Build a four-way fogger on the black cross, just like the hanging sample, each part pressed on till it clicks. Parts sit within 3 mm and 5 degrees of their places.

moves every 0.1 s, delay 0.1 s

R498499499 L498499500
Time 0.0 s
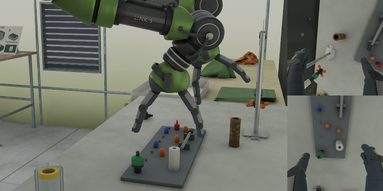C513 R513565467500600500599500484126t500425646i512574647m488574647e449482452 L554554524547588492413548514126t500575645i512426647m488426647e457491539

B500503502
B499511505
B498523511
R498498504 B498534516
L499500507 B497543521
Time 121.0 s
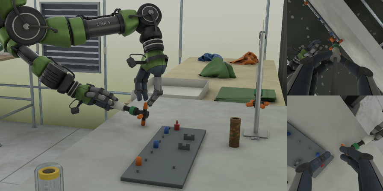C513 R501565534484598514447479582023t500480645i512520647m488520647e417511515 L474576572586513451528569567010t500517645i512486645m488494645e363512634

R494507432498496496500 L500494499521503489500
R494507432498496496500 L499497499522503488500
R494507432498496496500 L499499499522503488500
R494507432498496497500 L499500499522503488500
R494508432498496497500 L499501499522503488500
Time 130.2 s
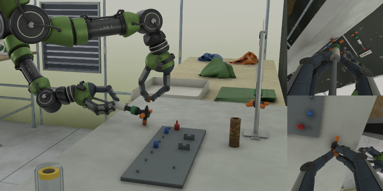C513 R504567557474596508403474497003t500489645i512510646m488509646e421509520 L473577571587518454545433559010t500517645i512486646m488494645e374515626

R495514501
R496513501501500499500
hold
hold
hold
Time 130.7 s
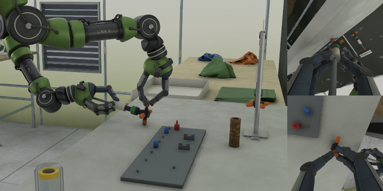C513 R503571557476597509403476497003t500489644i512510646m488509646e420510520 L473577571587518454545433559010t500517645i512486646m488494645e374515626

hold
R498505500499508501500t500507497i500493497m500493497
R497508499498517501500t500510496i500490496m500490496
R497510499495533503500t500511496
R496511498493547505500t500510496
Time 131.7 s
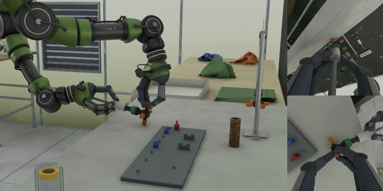C513 R503574557480596518439473575000t500492643i512509646m488509646e426506524 L473576571587518454545433559010t500517645i512486646m488494645e374515626

Rt500508496
Rt500503498i500496498m500495497
Rt500494501i500505500m500503499
Rt500488503i500512502m500509501
Rt500487503i500513503m500511502
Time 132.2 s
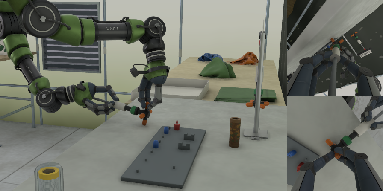C513 R503575557481597518451475584002t500490643i512507644m488511645e427506525 L473576571587518454545433559010t500517645i512486646m488494645e374515626

Ri500514503m500510502
Rt500496501i500505501m500504501
Ri500501500m500501500
R499498499
R500491499
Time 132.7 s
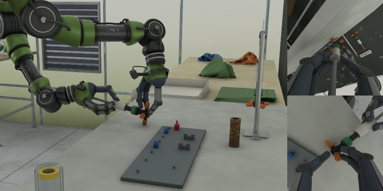C513 R502576557481597518452475584024t500479646i512520647m488520647e427506525 L473576571587518454545433559010t500517645i512486646m488494645e374515626

R502483498
R503476498
R503475497
R501481498
hold
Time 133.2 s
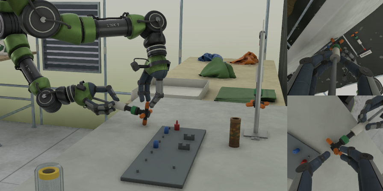C513 R503569556481597518452475584024t500479646i512520647m488520647e427506525 L473577571587518454545433559010t500517645i512486646m488494645e374515626

hold
hold
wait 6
R502494497500498499500
R507490493500495498500
R521494483499489495500
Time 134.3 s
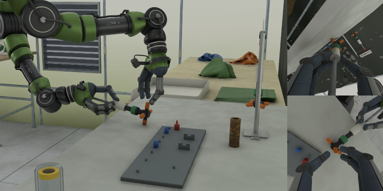C513 R504567556481597518451475583024t500479646i512520647m488520647e427506525 L473577571587518454545433559010t500517645i512486646m488494645e374515626

R535502473497483493500t500499500i500501500
R545512465496479491500
R548517463496478490500 L499499500
R541516467496481491500m500501500 L499495500
R531512474497486492500 L500490500501499501500
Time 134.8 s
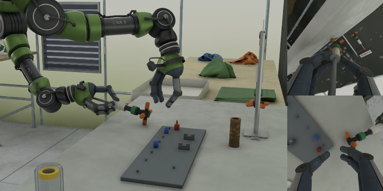C513 R519570544487599510430484570025t500478646i512521647m488520647e433503522 L473576571587518454545433559010t500517645i512486646m488494645e373515626

R518507485498491495500 L500484500502497507500
L501478500503496514500
L502475500503495519500
R499500499 L504474500504494522500
L507475500504494523500
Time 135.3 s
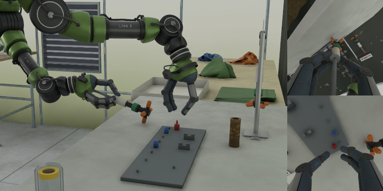C513 R525572539491599507423489562025t500478646i512521647m488521647e435503521 L475570571585533459552439559010t500517645i512486646m488494645e366513634

L510476501504494523500
L513478501505494523500
L515480502505493523500
L517482502505493523500
L518484503505493524500
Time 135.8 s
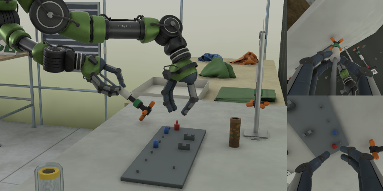C513 R525572539491599507423489562025t500478646i512521647m488521647e434503521 L479562573573561470564454562010t500517645i512486646m488494645e365513632

L519486503505494524500
L520487504505494524500
L521488504505494524500
L521488504505494524500
L521489504504494525500
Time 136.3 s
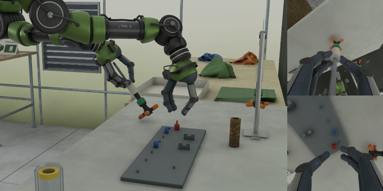C513 R525572539491599507423489562025t500478646i512521647m488521647e434503521 L487558574554582480570470565010t500517645i512486646m488494645e374515624

L521489504504493525500
L521490504505493524500
L522491504505493524500
L522495505505493524500
L521499505505494523500
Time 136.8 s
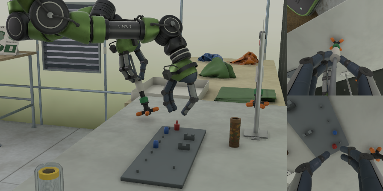C513 R525572539491599507423489562025t500478646i512521647m488521647e434503521 L496554576522597490570491571010t500517645i512486646m488494645e399514609

R499499500 L515504504504495520500
L509505502503496515500
L503504501
hold
hold
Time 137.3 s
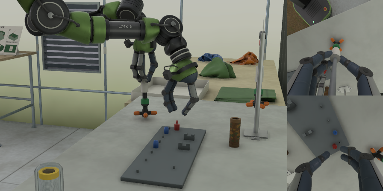C513 R526572539491599507423489562025t500478646i512521647m488521647e434503521 L501556577500600496566504575010t500517645i512486646m488494645e412510604

hold
hold
hold
hold
hold
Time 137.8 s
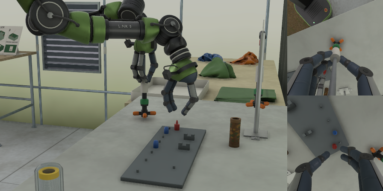C513 R525572539491599507423489562025t500478646i512521647m488521647e434503521 L501556577499600496566504575010t500517645i512486646m488494645e412510604

L499499500
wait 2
R499513500
R499527500500500499500 L499499500500500501500
R499535500
R499533501
